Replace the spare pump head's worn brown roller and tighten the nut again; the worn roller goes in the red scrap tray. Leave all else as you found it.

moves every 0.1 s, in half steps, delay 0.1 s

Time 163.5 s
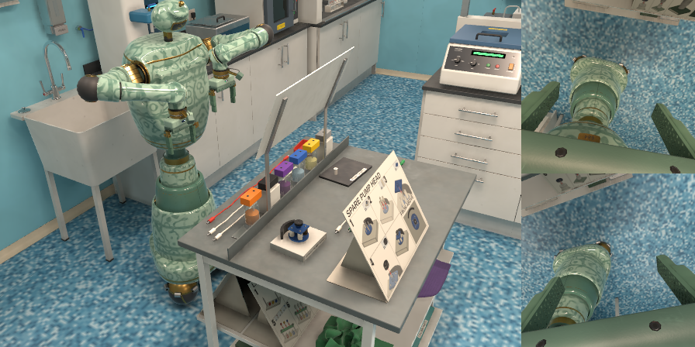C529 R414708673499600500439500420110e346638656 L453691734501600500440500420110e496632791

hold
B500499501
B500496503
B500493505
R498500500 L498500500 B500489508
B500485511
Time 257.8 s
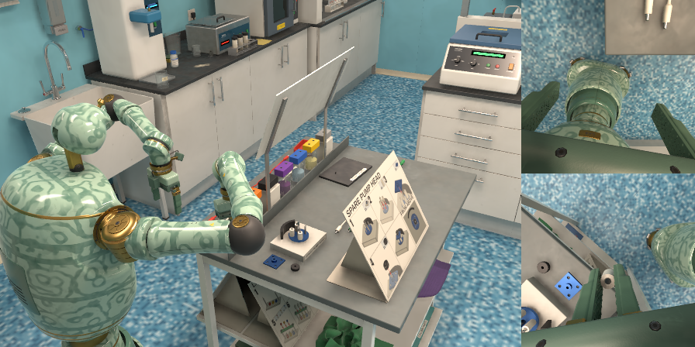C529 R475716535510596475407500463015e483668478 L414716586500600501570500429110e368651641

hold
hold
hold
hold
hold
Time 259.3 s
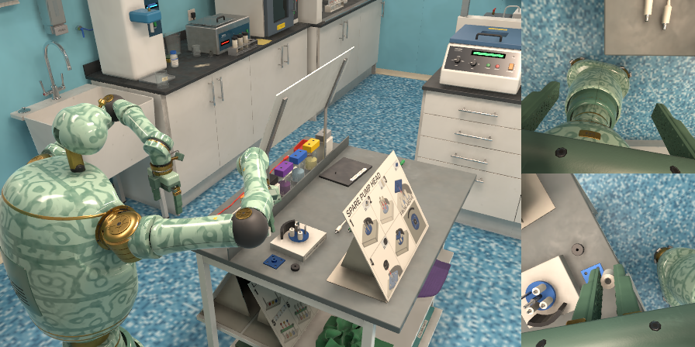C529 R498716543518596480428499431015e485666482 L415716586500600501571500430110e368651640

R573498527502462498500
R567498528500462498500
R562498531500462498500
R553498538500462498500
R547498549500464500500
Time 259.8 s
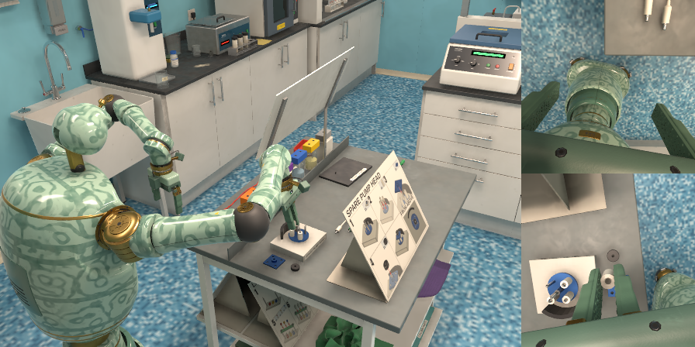C529 R516716550523596487456499410015e485665487 L415716586500600501571500430110e368651640

R540498573502466500500
R532500598502468498500
R519506606500468498500
R508516598500466498500
R501534573502464498500
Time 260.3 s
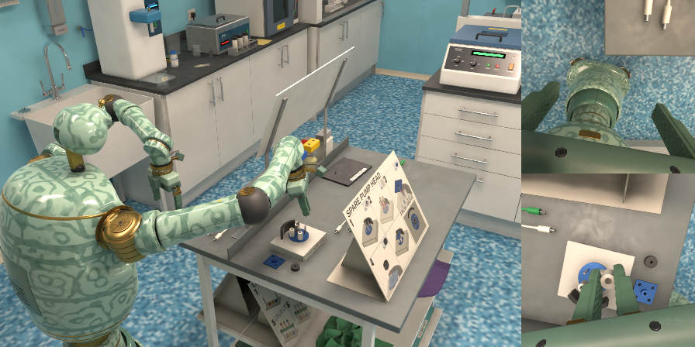C529 R526717570525597494484498401015e486665506 L415716586500600501571500430110e368651640

R501548547502464498500
R501548522502472500500
R499536508502482500500
R498518502502490500500
hold
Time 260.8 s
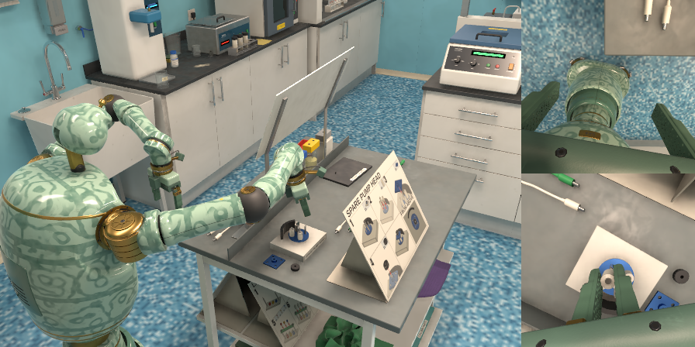C529 R527727581526597502511499401015e485671513 L415716586500600501571500430110e368651640

R498500500
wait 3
R498500498
R496504497500498500500
R496510497
R498510498500498500500
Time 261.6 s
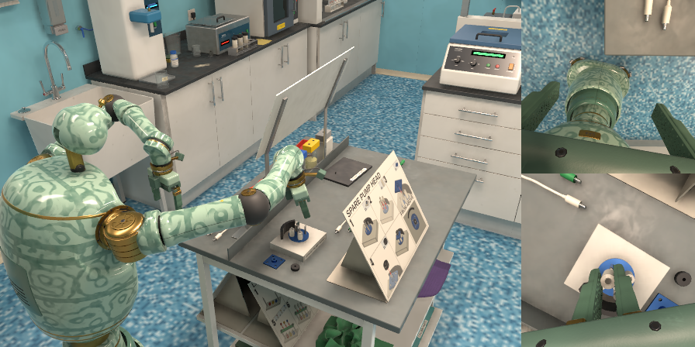C529 R527729581526597503513499401015e486672512 L415716586500600501571500430110e368651640

R498510500
R498510500
R500510500
R500510498
R498510500
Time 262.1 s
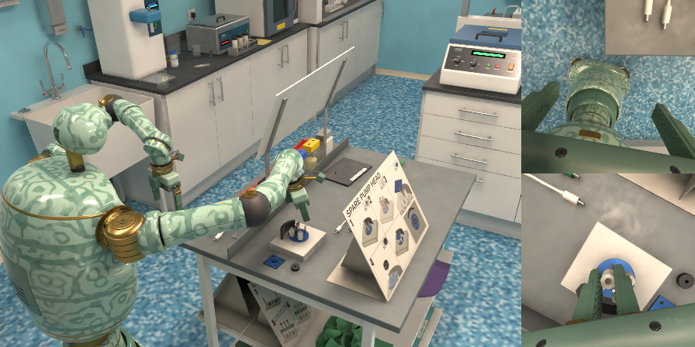C529 R526731581526597503514499401015e486673512 L415716586500600501571500430110e368651640

R498510500
R500510500
R500510500
R498512500
R498512500
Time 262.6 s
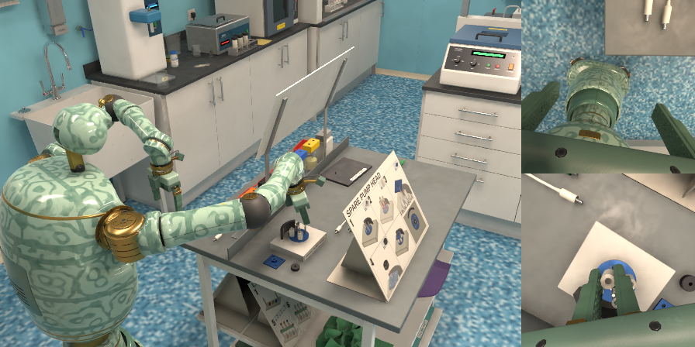C529 R527735581526597503514499401015e486675512 L415716586500600501571500430110e368651640

R500510498
R500510498
R498510500
R498512500
R498510500
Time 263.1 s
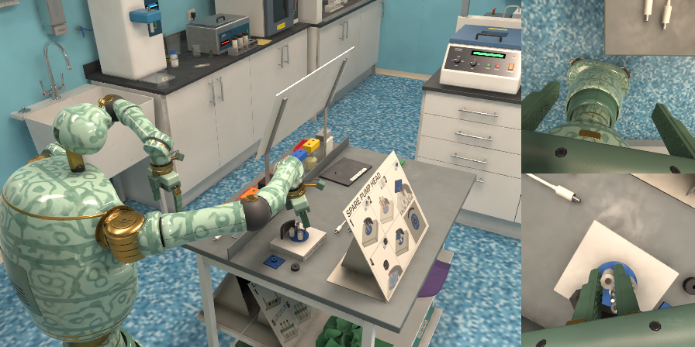C529 R527738581526597503514499401015e486677512 L415716586500600501571500430110e368651640

R498510500
R498510500
R498510500
R498510500
R498510500
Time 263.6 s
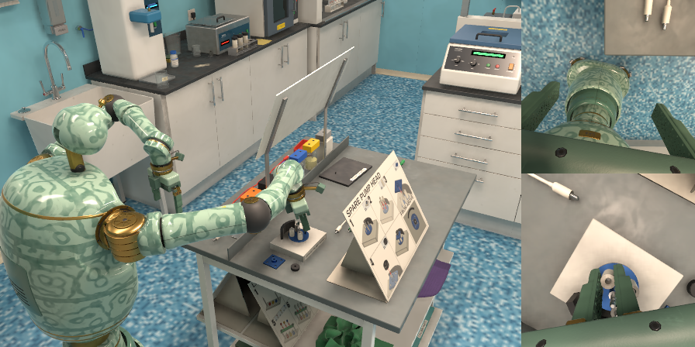C529 R527741581526597503514499401015e486678512 L415716586500600501571500430110e368651640

R498512500
R498512500
R498510500
R498510500500500500500
R498508500
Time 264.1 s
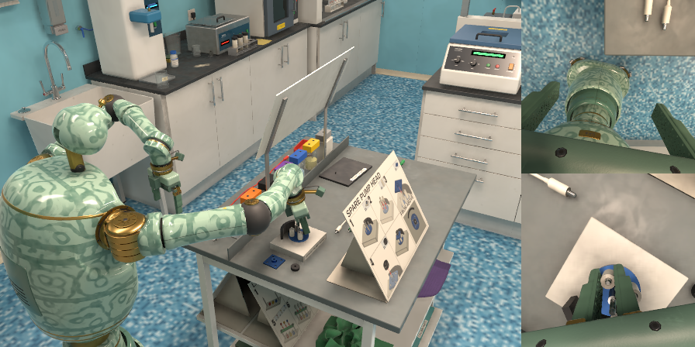C529 R527744581526596503514499401015e486680513 L415716586500600501571500430110e368651640

hold
R498498500
hold
hold
hold
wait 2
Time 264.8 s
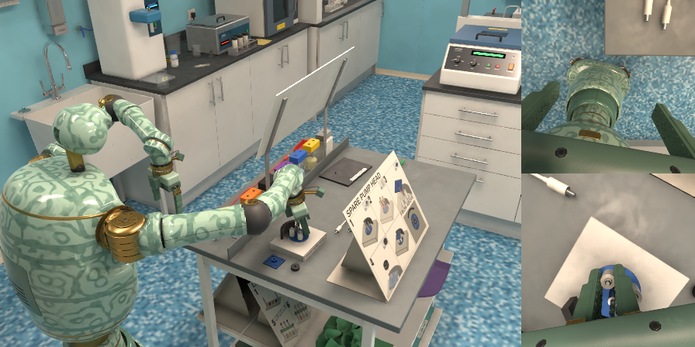C529 R527745581526596503514499401015e486680513 L415716586500600501571500430110e368651640

R498498500500500500514
hold
hold
hold
R500492500
R500478500
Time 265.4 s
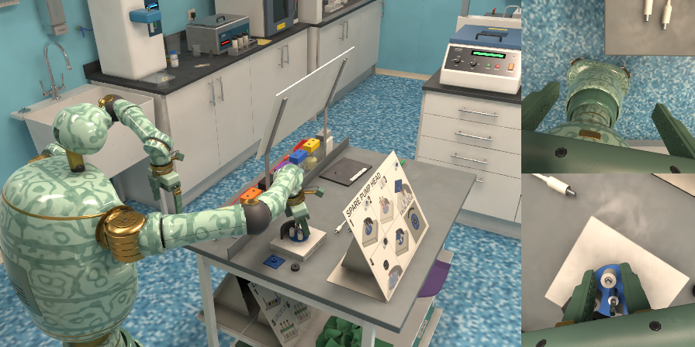C529 R526745581526596503514499401029e486680513 L415716586500600501571500430110e368651640

R498462500
R498450498
R489444490500506502503
R470444471499520508500
R446456452500538512500
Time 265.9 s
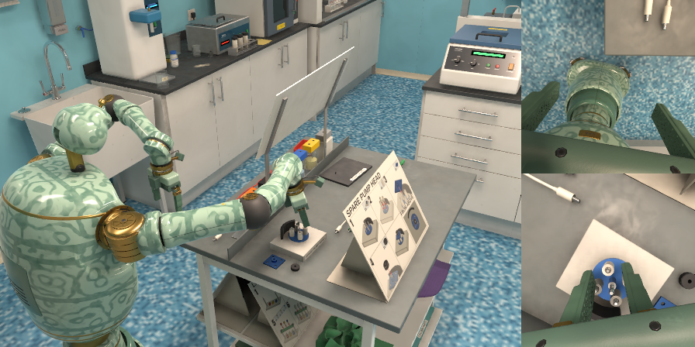C529 R525733579525597502511499401032e486675511 L415716586500600501571500430110e368651640

R427478435499552518500
R416498427503562523500
R412512425506574525500
R421532434507570523500
R442560453506550517500
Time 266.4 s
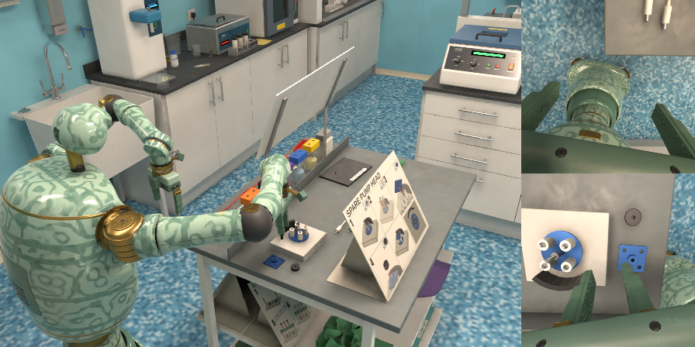C529 R507730564510599497465501406032e487672495 L415716586500600501571500430110e368651640

R464574472504530513500
R484566488503518508500
R494542497501510504500
R498518500
R498504500
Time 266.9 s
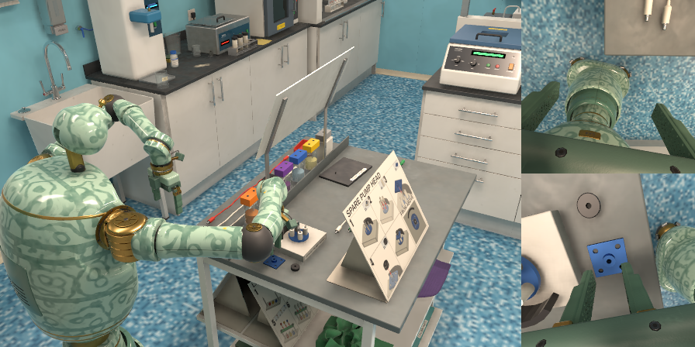C529 R499745558500600499440499420032e487681488 L415716586500600501571500430110e368651640

hold
hold
R498510500
R498522500
R498532498500502500500
R500534498
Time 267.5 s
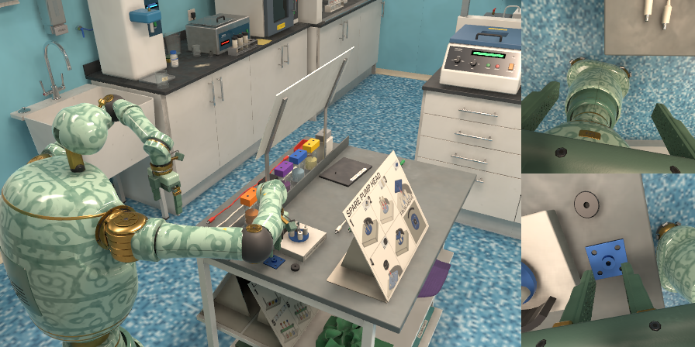C529 R499748558500600499440499420032e487683488 L415716586500600501571500430110e368651640

R500530498
R498524500
R498512500
hold
hold
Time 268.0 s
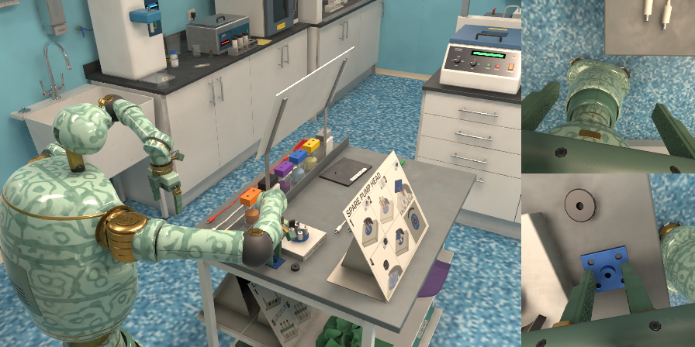C529 R499755557500600499440499420032e487686488 L415716586500600501571500430110e368651640

R500498498500500500480
hold
hold
R498500500
R498496500
R498480500
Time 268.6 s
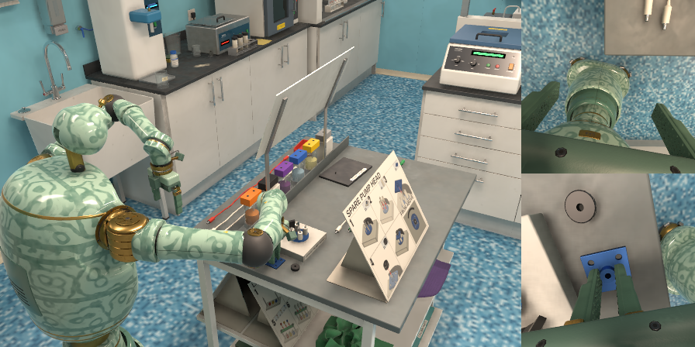C529 R499755557500600499440499420017e487686488 L415716586500600501571500430110e368651640

R500458500
R500432500
R502412502
R512408516
R530414533
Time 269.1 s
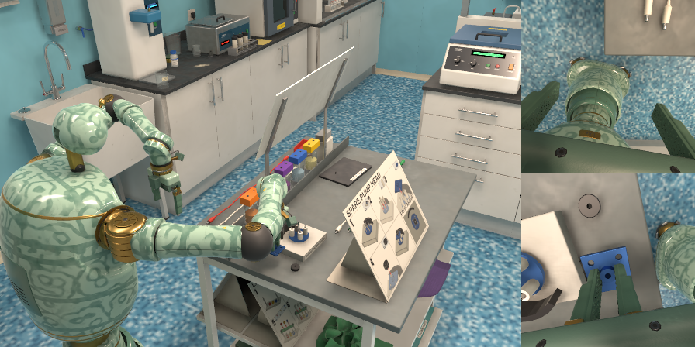C529 R499739558500600499439499420017e487680487 L415716586500600501571500430110e368651640

R551444554
R565472570
R568492573
R565498568
R549504554
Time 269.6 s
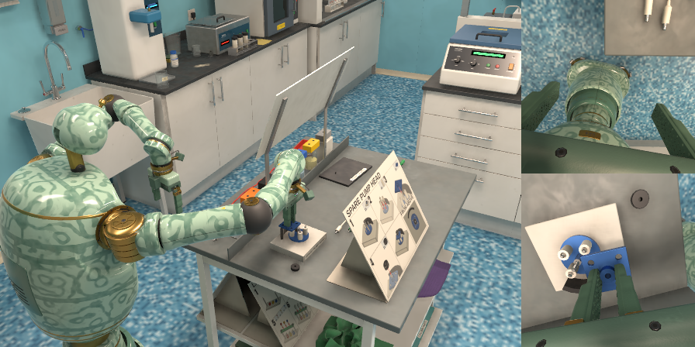C529 R514729573499600498439498420017e487674505 L415716586500600501571500430110e368651640

R531506535
R518506517
hold
R500500498500498498500
hold
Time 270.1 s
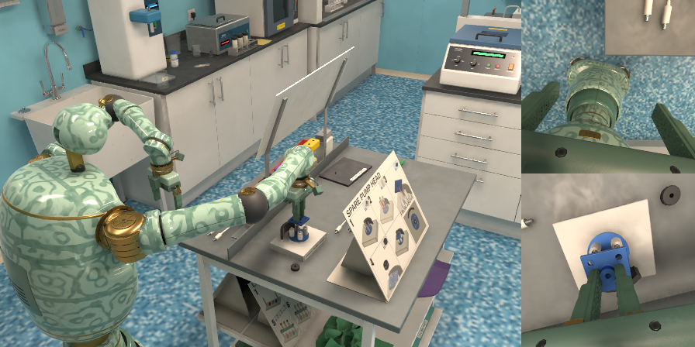C529 R520730580500600499440499420017e485674518 L415716586500600501571500430110e368651640

hold
R500500500
R498504500
R498508500
R498510500
R498508500
